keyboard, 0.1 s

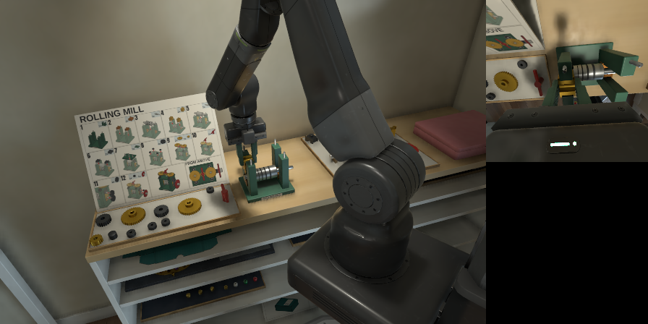R -31 512 782, 0 100 0, 97 0 25, 29. Camera 629, -5 55 83, 100 9 0

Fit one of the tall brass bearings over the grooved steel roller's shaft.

> f7 x28
